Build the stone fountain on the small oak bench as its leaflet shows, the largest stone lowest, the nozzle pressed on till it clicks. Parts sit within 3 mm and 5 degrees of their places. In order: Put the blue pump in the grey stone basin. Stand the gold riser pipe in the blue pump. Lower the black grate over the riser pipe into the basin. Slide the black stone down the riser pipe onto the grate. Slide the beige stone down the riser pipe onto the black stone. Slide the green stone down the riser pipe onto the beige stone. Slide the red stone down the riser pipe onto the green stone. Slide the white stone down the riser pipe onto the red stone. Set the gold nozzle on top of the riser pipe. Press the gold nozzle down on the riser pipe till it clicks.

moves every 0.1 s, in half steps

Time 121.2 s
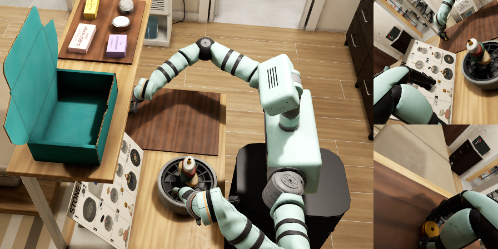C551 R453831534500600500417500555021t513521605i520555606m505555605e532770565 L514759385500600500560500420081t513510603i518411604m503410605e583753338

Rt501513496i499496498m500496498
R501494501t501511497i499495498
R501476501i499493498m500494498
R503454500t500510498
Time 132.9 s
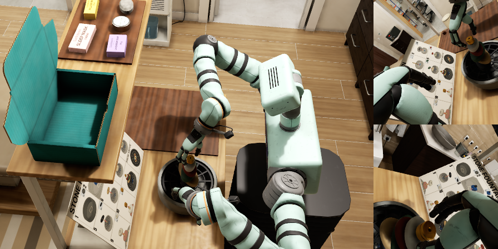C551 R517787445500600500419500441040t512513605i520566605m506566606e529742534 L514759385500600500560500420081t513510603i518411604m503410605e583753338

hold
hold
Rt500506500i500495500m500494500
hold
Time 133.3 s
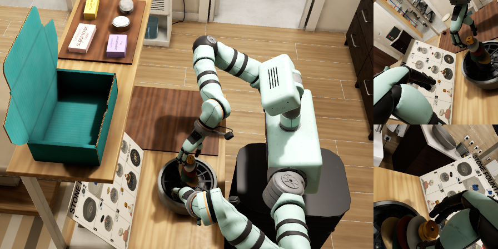C551 R517787445500600500419500441038t512514605i520565605m506565606e529743534 L514759384500600500560500420081t513510603i518411604m503410605e583753338

R503498503t500506500i500495500
Rt500506500i500495500m500494500
Rt500505500i500495500m500494500
Rt500505500i500495500m500494500
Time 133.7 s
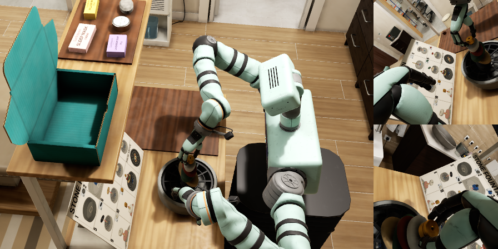C551 R517787445500600500419500441024t513521605i520558605m506557606e529743534 L514759385500600500560500420081t513510603i518411604m503410605e583753338

Rt500505500i500495500m500494500
Rt500500499i500495500m500499500
Rt500504499i500499500m500497499
Rt501509498i499498499m500496498
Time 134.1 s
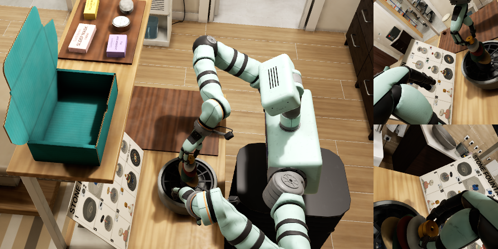C551 R517787445500600500419500441021t512521605i520555606m506554606e529743534 L514759385500600500560500420081t513510603i518411604m503410605e583753338

Rt501514496i499497498m500494497
Ri499495498
R501496501i499494499m499493498
R499496501t501512497i499494499
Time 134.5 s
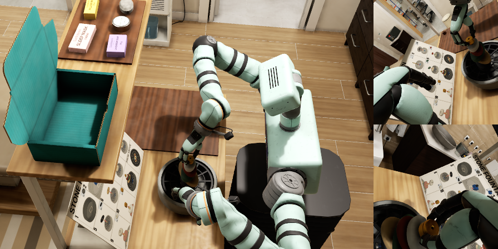C551 R517787445500600500419500441019t513523604i520556605m505554606e529743534 L514759385500600500560500420081t513510603i518411604m503410605e583753338

R497496500
R499496499m500493497
R499496499
hold
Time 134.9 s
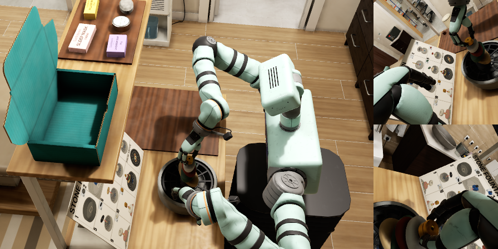C551 R516787445500600500419500441019t513523605i520555605m505554606e529743533 L514759385500600500560500420081t513510603i518411604m503410605e583753338

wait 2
Rt500506499i500497499m500497499
Rt500501500i500499500m500499500
Rt500499500i500501500m500501500
Rt500499500i500502500m500502500
R503498503t500498500i500503500m500503500
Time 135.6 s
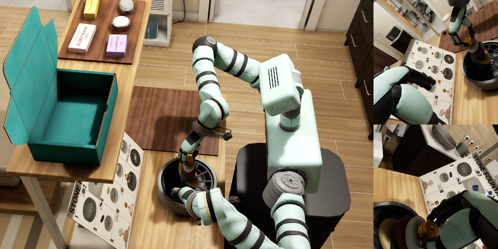C551 R516787445500600500419500441023t513520605i520557605m505556606e529743533 L514759385500600500560500420081t513510603i518411604m503410605e583753338

Rt500498500i500503500m500503500
Rt500492500i500508500m500509500
Rt500494500
hold
hold
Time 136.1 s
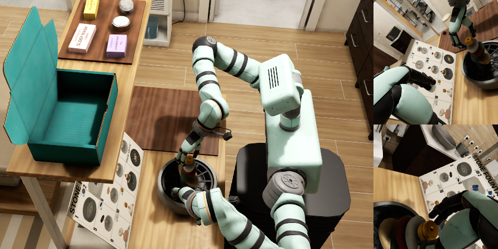C551 R516787445500600500419500441038t513514605i520565605m505564606e529743533 L514759385500600500560500420081t513510603i518411604m503410605e583753338

hold
Rm500500499
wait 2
R503486503
R503470503
R503456503
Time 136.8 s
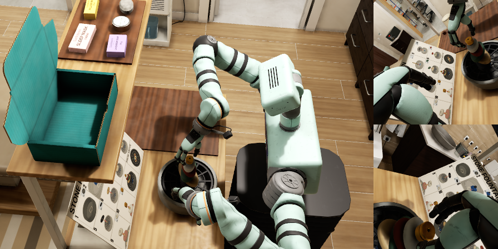C551 R516784445500600500419500441038t513514605i520565605m505564605e529742534 L514759385500600500560500420081t513510603i518411604m503410605e583753338

R503448503
R503452517
R501460541
R501472569
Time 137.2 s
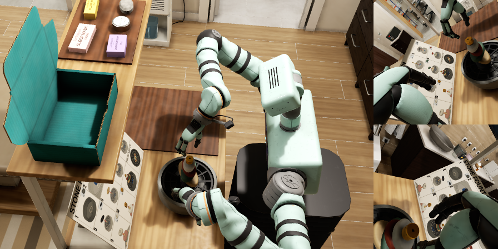C551 R516775449500600500419500441038t513514605i520565605m505564605e532737538 L514759384500600500560500420081t513510603i518411604m503410605e583753338

R500482596
R498488609
R500490613e532526595
R501490609
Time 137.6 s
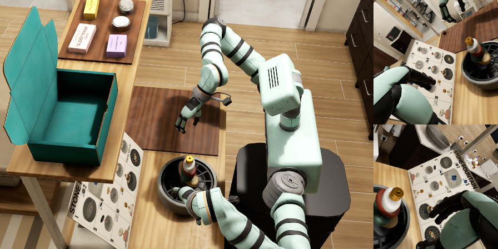C551 R515772471499600499419499441038t513514605i520565605m505564605e538740559 L514759385500600500560500420081t513510603i518411604m503410605e583753338

R500490607
R500490593501500499500
R503494571
R503496542
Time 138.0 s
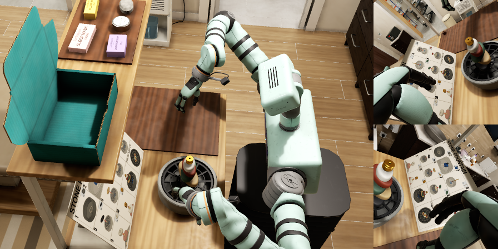C551 R514771490499600499419499441038t513514605i520565605m505564605e548745575 L514759385500600500560500420081t513510603i518411604m503410605e583753338

R500496517
hold
hold
hold
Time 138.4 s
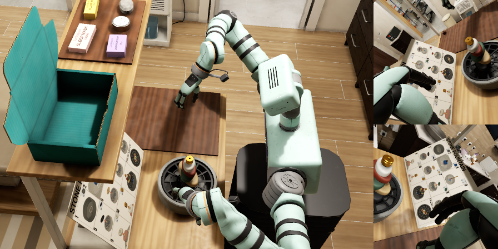C551 R514771492500600500419500441038t513514605i520565605m505564605e550746576 L514759385500600500560500420081t513510603i518411604m503410605e583753338

hold
hold
R503498503
hold
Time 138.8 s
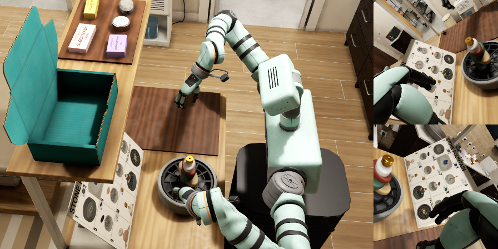C551 R514771492500600500419500441038t513514605i520565605m505564605e550746576 L514759385500600500560500420081t513510603i518411604m503410605e583753338

hold
hold
hold
hold
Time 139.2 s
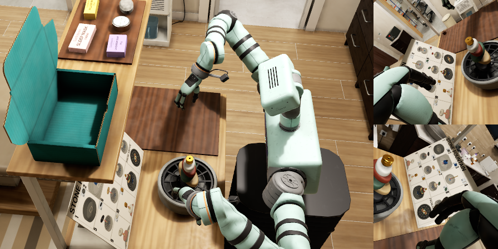C551 R514771492500600500419500441038t513514605i520565605m505564605e550746576 L514759385500600500560500420081t513510603i518411604m503410605e583753338

done
